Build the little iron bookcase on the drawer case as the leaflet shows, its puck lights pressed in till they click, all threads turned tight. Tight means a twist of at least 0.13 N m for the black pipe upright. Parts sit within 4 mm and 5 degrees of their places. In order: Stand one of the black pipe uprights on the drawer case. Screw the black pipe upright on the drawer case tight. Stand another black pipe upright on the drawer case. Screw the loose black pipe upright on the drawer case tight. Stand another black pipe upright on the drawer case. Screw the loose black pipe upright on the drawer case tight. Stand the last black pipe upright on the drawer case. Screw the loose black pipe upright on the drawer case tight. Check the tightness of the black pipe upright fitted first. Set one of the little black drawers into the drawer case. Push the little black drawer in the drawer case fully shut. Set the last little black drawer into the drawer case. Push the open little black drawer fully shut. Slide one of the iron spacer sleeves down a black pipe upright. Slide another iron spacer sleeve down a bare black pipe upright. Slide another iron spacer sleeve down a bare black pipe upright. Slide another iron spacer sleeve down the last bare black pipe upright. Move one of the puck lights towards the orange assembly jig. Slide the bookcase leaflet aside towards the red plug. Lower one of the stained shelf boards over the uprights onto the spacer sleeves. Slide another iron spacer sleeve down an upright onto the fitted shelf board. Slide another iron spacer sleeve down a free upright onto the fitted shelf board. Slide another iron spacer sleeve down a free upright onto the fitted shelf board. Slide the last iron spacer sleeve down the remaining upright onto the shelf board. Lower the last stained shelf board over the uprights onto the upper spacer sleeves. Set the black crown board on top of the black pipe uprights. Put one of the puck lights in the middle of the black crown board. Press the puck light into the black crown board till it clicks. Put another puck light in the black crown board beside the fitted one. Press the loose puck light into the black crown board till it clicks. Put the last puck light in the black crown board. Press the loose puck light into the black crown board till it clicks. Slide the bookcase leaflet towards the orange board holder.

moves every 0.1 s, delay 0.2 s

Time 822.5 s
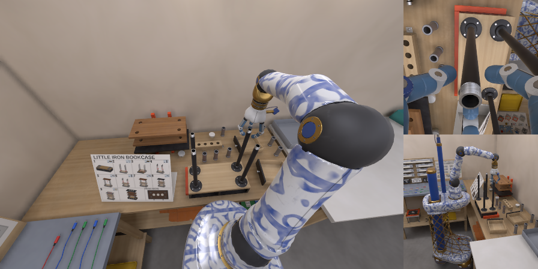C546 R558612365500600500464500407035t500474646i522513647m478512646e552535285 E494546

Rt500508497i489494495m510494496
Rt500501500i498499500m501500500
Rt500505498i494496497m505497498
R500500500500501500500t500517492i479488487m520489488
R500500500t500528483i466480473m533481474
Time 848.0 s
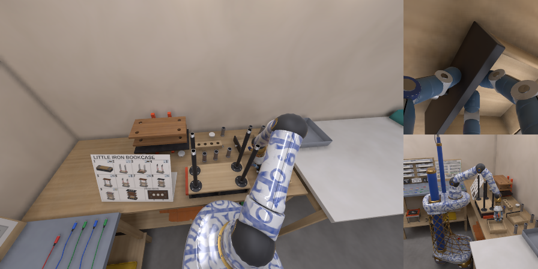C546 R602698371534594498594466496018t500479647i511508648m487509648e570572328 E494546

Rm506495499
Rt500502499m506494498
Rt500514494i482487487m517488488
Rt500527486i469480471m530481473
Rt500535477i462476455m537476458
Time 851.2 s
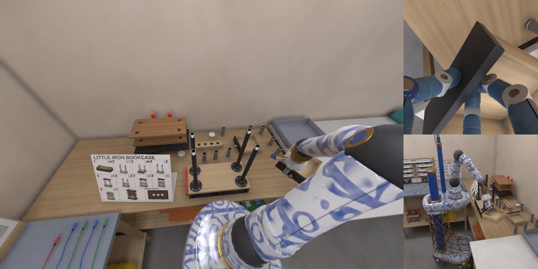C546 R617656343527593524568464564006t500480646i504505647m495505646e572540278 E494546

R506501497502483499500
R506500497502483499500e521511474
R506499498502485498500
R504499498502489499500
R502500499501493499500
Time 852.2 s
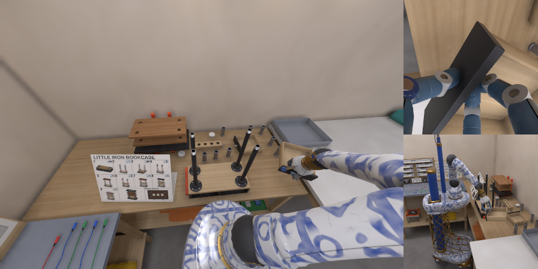C546 R621656342517591537533459585006t500480646i504505647m495505646e584546263 E494546

hold
B498503500
B493507500
B487511500
B481516499
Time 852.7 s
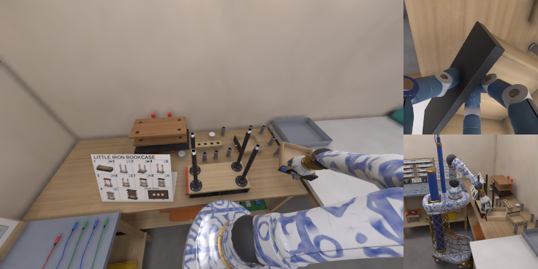C546 R621657341517591537533460585006t500480646i504505647m495505646e584546263 E494546

B477520499
B473523500
B469527500
B465530499
B463531499
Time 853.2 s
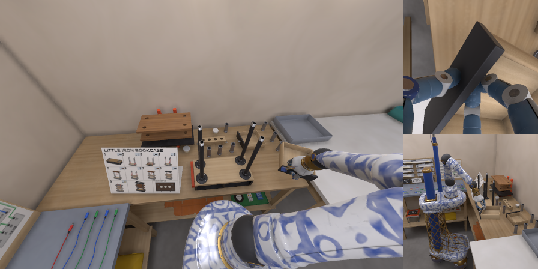C546 R621657342517591537533460585006t500480646i504505647m495505646e585546265 E494546

B462532499
B462533499
B462533499
B463532499
B465530500
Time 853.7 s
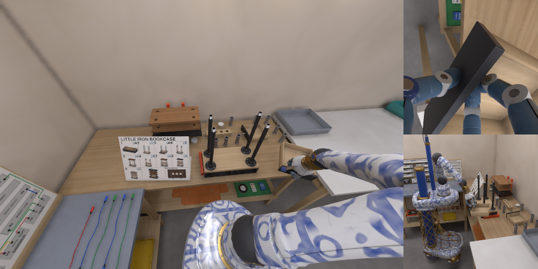C546 R621656342517591537533459585006t500480646i504505647m495505646e586546265 E494546

B468527500
B472524499
B476521499
B481517500
B486512500
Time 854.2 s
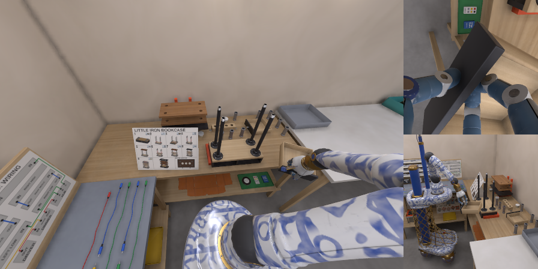C546 R621656342517591537533459585006t500480646i504505647m495505646e585546265 E494546

B491507500
hold
hold
hold
hold
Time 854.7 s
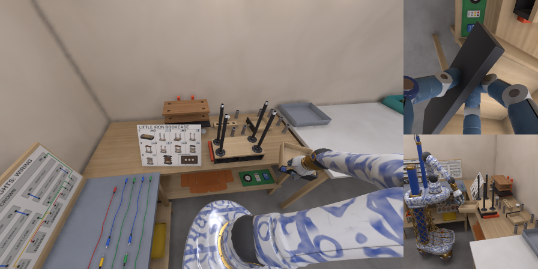C546 R622656342517591537533459585006t500480646i504505647m495505646e584546263 E494546

R499500500
R494505504500498499500
R487511507501495499500
R481519504501491499500
R478527498501488499500
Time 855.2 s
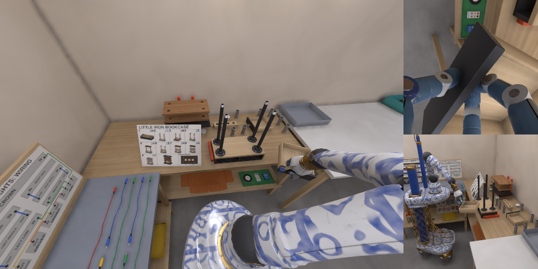C546 R620658343517591537531459586006t500480646i504505647m495505646e584546264 E494546

R476531496502487500500
R475532496502487500500
R476532496501487499500
R476532496501487499500
R476531495501488499500
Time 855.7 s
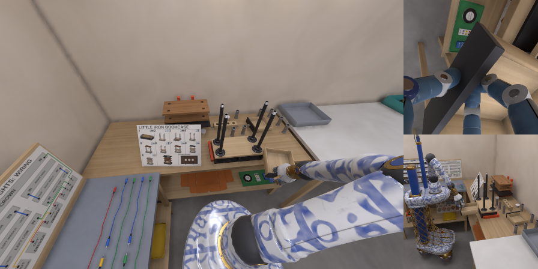C546 R607674342508590542510457590006t500480646i504505647m494505646e588549272 E494546

R477532495501488499500
R479531497501488499500
R482531499501490500500
R487528503501493500500
R493524506
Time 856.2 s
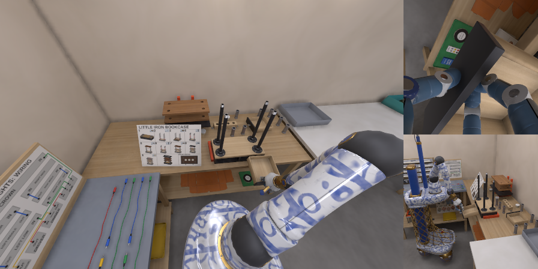C546 R595692341499589545489455589006t500480646i504505647m495505646e589556292 E494546

R497517506500499499500
R499510504
R499503502
R499500501
hold
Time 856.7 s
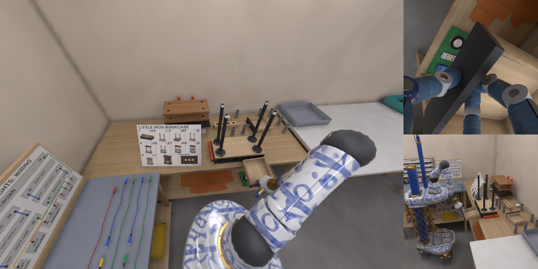C546 R592702343497589545484455588006t500480646i504505647m495505646e592566303 E494546

hold
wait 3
R500499499
hold
hold
hold
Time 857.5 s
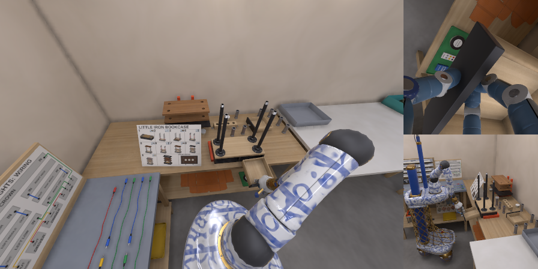C546 R592702343497589545484455588006t500480646i504505647m495505646e592566304 E494546

R499501500
R497502501500500499500
R497501504
R498499506
R499499507
R500499506
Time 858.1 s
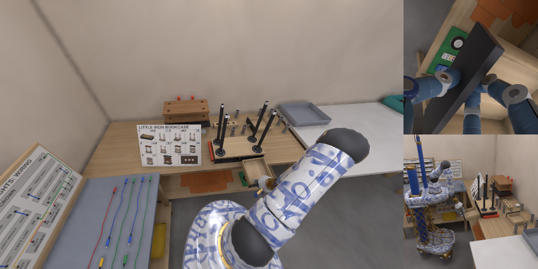C546 R591703344498589545484455588006t500480646i504505647m495505646e591567306 E494546

R501500504
R502501502
R503503501
R505504501
R503500502499501499500
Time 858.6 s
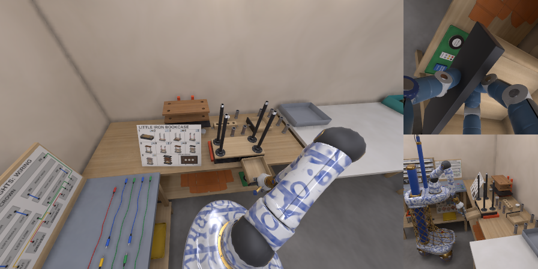C546 R591704347498589545484455588006t500480646i504505647m495505646e590567307 E494546

R500494503496502499500
R497490504494502499500
R496488506493502498500
R495489507492502499500
R495490508493502499500
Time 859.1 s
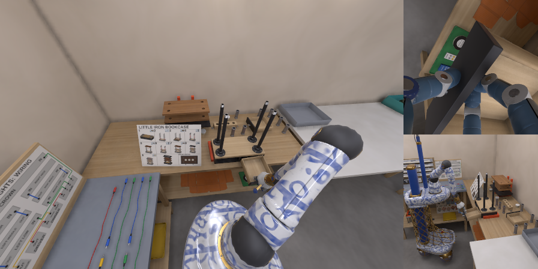C546 R592702348500592540485460591006t500480646i504505647m495505646e588565308 E494546

R497492508496502499500
R497494508497501499500
hold
hold
R500499500
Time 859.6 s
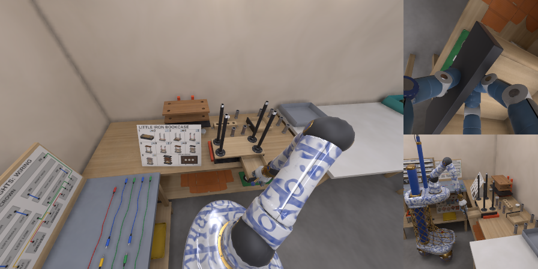C546 R590698352503596530488471595006t500480646i504505647m495505646e581561310 E494546

hold
R499499502
R498498509499501500500
R496496518
R495496526
R495498531
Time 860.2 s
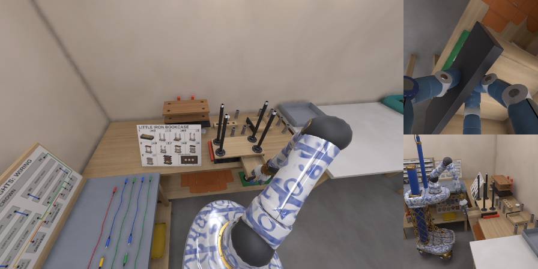C546 R589698354503596529488472595006t500480646i504505647m495505646e580561311 E494546

R495499535500500500500
R496499537
R496499535
R497499529
R498499517m535478462
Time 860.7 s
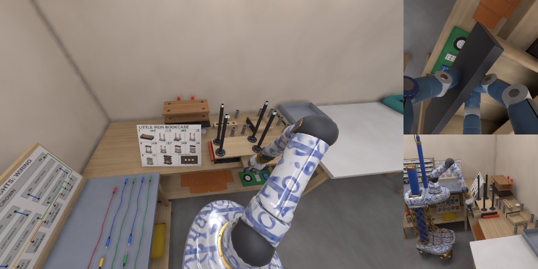C546 R586697371502596527489473596006t500480646i504505647m495505646e578565317 E494546

hold
hold
hold
hold
R501500500t500533479i464477459
Rt500523486i475483474m524484476
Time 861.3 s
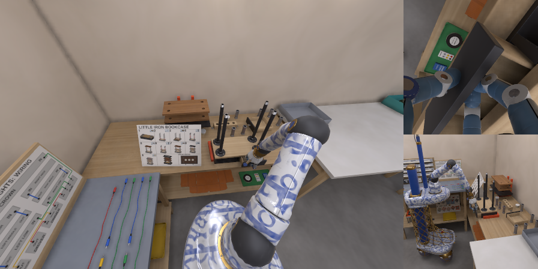C546 R585697379503596528489473596006t500480646i504505647m495505646e578567320 E494546

R500500500500500500500t500503497i501498494m499498495
Rt500489500i522510499m479510500
Rt500487501i524511501m477511502
Rt500486502i524511502m477511503
Rt500494501i511506501m490505501
R500500500501500500500t500499500i503502500m497501500
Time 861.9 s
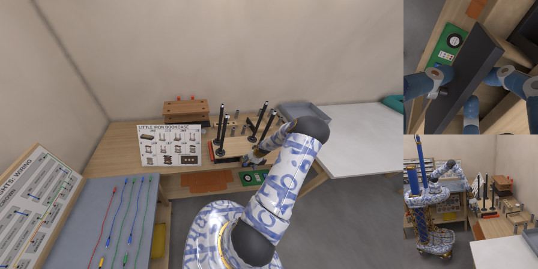C546 R586697379503596527489473596040t500469646i523513646m477514646e578567320 E494546

R500497499504500501500t500502500
R501495497509500502500
R501493496512500503500
R501492496513500504500
R501493496514499504500
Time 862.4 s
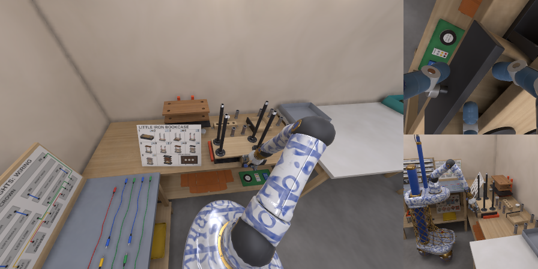C546 R586695379501593536489464593051t500467647i529517646m471517647e579566318 E494546

R501493496514499504500
R500494497514500504500
R501495498515500503500
R501496498515500502500
R500498499514500502500
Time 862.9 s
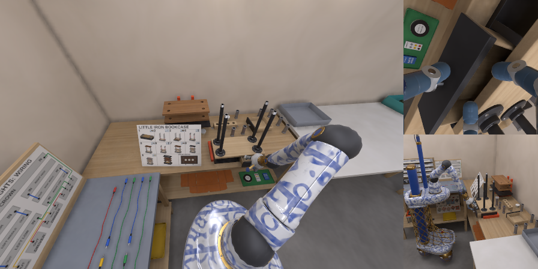C546 R586691378495581558492441581051t500467647i529517646m471516647e589566308 E494546

R500499500514500502500
R500499501514500502500
R499498505513499501500
R499499510510500501500
R499500517506500501500
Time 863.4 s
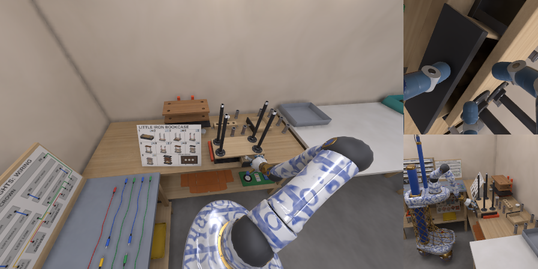C546 R586690378493563577494423563051t500467647i529517646m471516647e597573304 E494546

R498500520
R498500517
R498500512
R499499508
R499500507
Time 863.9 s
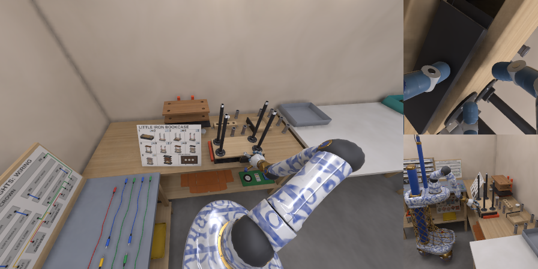C546 R585690387492557582494418557051t500467647i529517646m471516647e599578306 E494546

R500500505
hold
hold
R500494496
R501487489
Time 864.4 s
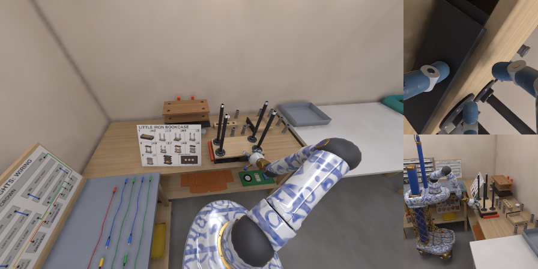C546 R585689389492558581494418557051t500466647i529517646m471516647e598578308 E494546

R502476481499502500500
R503466478498504500500
R504455486497508500500
R505449498495512500500
R504446504493514500500
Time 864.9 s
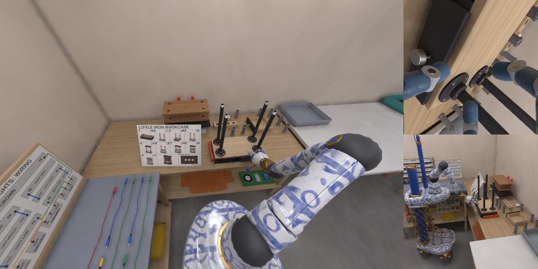C546 R586677381496559581497419559051t500467647i529517646m471516647e595567301 E494546

R504445506493515500500
R505445506493516501500
R505445506494516501500
R505445507494515501500
R506445508493515502500
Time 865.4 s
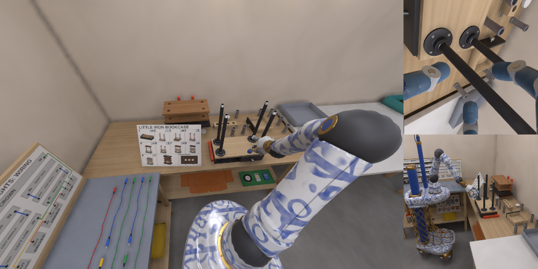C546 R589648383516568572515427566051t500467647i529517646m471516647e569542291 E494546

R507445510494514502500
R508444512495513502500
R511445514496513502500
R514447517496511501500
R516450520497509501500
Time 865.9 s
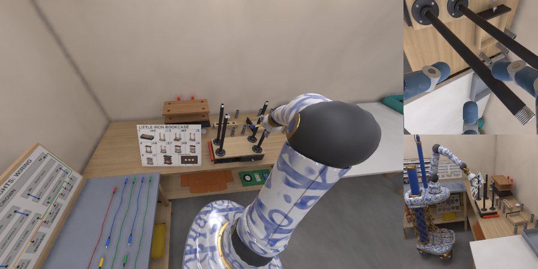C546 R593619387530575559535434567051t500467647i529517646m471516647e547534285 E494546

R518453522497508501500
R519454524498506501500
R519458525499504501500
R516467521500503500500
R512478515
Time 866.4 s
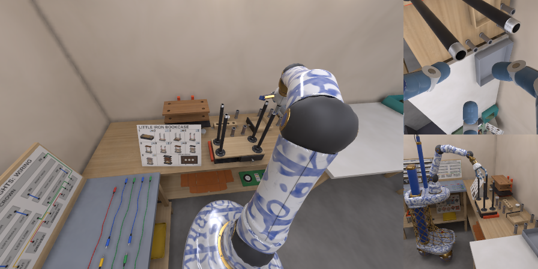C546 R602592398535580549547439565051t500467647i529517646m471516647e548536291 E494546

R506489508500501499500
hold
R500500500
hold
hold
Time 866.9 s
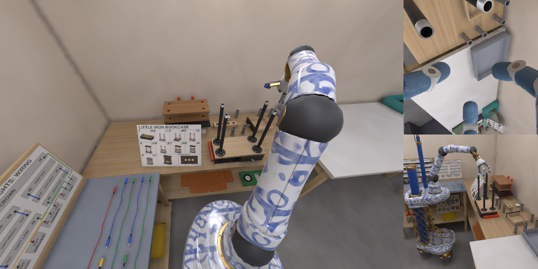C546 R607584404537580548548440564051t500467647i529517646m471516647e551540299 E494546

B503499500
B510498500
B517497500
B523496500
B529494500
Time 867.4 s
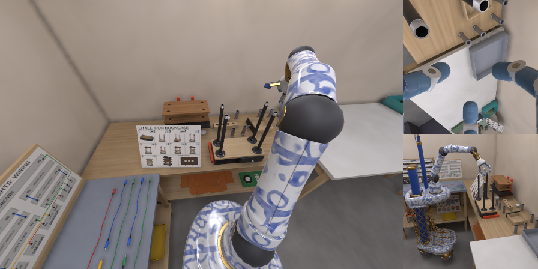C546 R607584404537580548548439563051t500467647i529517646m471516647e551540299 E494546

B535493501
B538493501
B541492500
B543492500
B543492500
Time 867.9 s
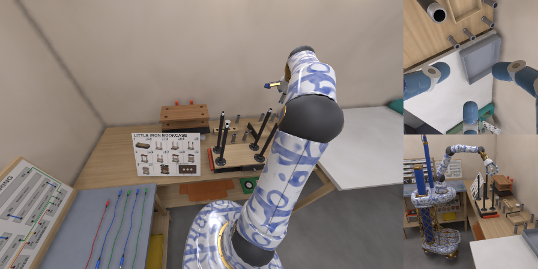C546 R607584403537580548548440564051t500467647i529517646m471516647e551540297 E494546

B542492500
B539492501
B537492501
B532494500
B526495500
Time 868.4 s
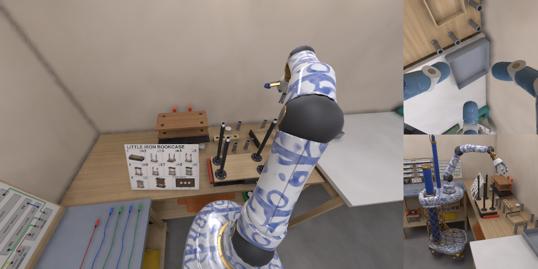C546 R607584403537580548548440564051t500467647i529517646m471516647e551540297 E494546

B520496500
B514497500
hold
hold
hold
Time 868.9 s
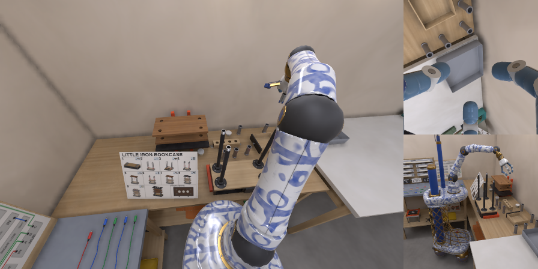C546 R607584403537580548548440564051t500467647i529517646m471516647e551540298 E494546

hold
hold
hold
R501507503500502501500
R502517507499504501500
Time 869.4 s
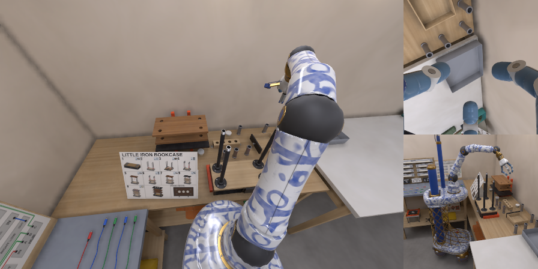C546 R607584403537580548548440564051t500467647i529517646m471516647e551540299 E494546

R502529508498505501500
R501538506498507502500
R500541506498509503500
R500542506497509503500
R501543506497509502500
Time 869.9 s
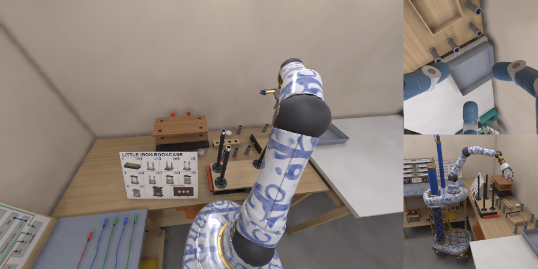C546 R607598407539582542556443560051t500467647i529517646m471516647e552543305 E494546

R501542506498509502500
R501542506498509503500
R500542506498508503500
R501542506498508503500
R501542506498509503500
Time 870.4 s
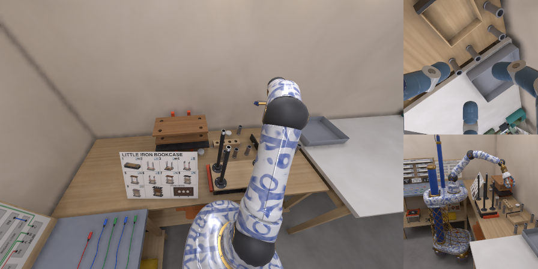C546 R608622410540586531569449552051t500467647i529517646m471516647e552550316 E494546

R501542506498509503500
R501542506498509503500
R501542505498509503500
R501542505499508503500
R501542506499508503500
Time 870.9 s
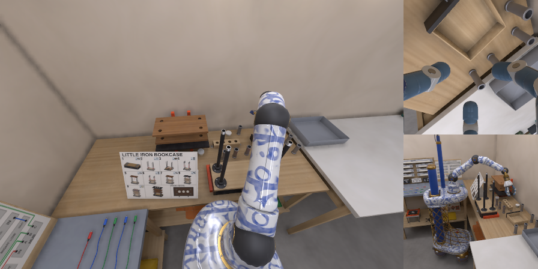C546 R608645413540589521579455541051t500467647i529517646m471516647e553563328 E494546

R501542506499509503500
R501542506499509503500
R501541506499508503500
R501541505499508503500
R501540505500508503500
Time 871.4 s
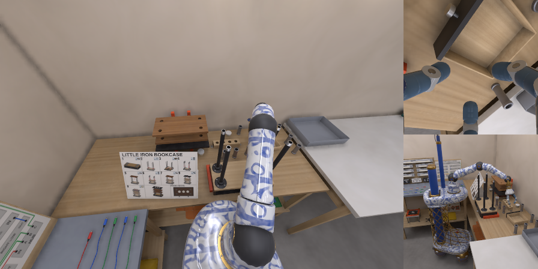C546 R609668416537592512588461529051t500467647i529517646m471516647e555580338 E494546

R502532504500506502500
R501521503500504502500
R500510502
R500503501
hold
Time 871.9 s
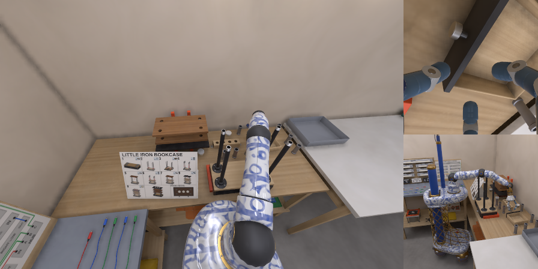C546 R609685418533594506592466519051t500467647i529517646m471516647e559598343 E494546

hold
hold
R500504501500501500500
R500508502
R501514503500501500500
R502518503
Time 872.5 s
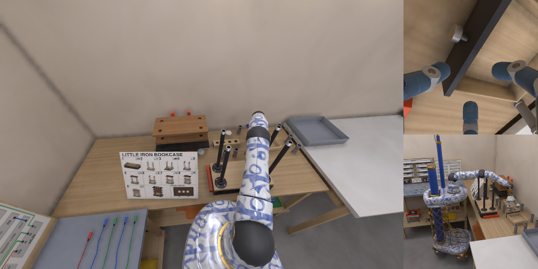C546 R609687419533594506592466518051t500467647i529517646m471516647e559600344 E494546

R503520503
R503519502
R503515501
R502510500
hold
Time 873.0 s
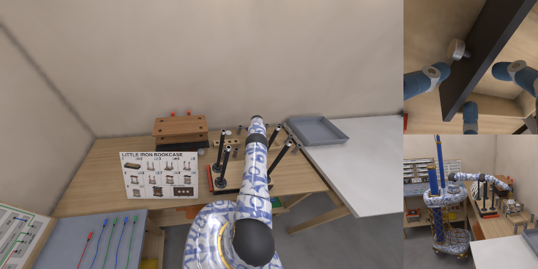C546 R610697420533594506592466517051t500467647i529517646m471516647e561611345 E494546

hold
hold
hold
hold
R501500501
hold
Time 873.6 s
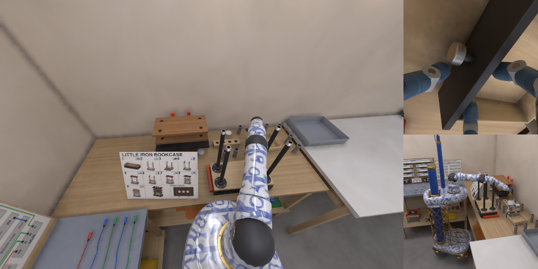C546 R611698420533594506592466517051t500467647i529517646m471516647e561613345 E494546

R500500500500501500500
hold
hold
Rt500503500i498499500m502499500
Rt500505500i496498500m504498500
Rt500505500m504498500
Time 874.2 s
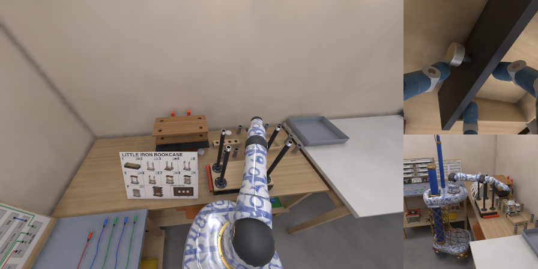C546 R611698420533594506593466516050t500467647i529517646m471516647e561614345 E494546

Rt500505500i496498500m504498500
Rt500505500i497498500m504498500
Rt500505500i497498500m504498500
Rt500505500i497498500m504498500
Rt500505500i497498500m504497500
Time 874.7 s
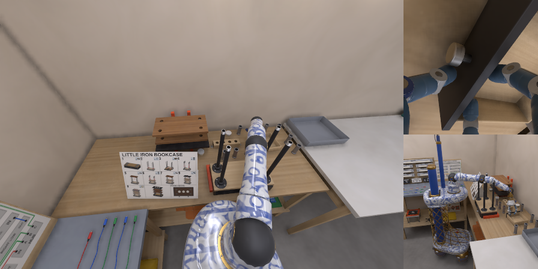C546 R611698420534594506593466517037t500475647i524514646m476514647e561614345 E494546

Rt500505500i497498500m504497500
Rt500505500i496498500m505497500
Rt500503500i496498500m505497500
Rt500500499i496497500m505496499
Ri496497500m506495499
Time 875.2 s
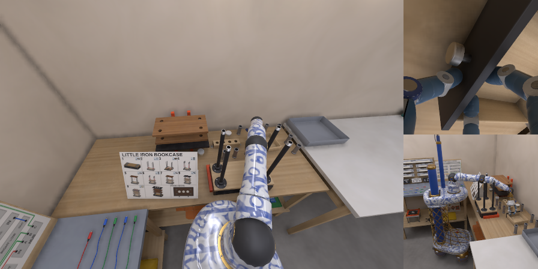C546 R611698420533594506593466517026t500482647i519512647m481512647e561614345 E494546

Ri496496500m506495499
Ri495496500
Rt500501500i495496499m506495499
Ri494496499m506495499
Rt500501500i494496499m506495499
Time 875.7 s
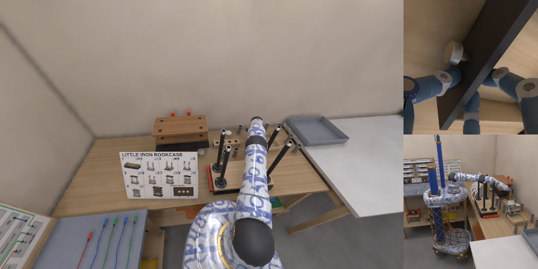C546 R611698420533594506593466517020t500480647i515509648m486509648e561614345 E494546

Rm506495498
Ri494495499m507494498
Ri494495499
Ri494495499
Rt500508497i491493494m509492494
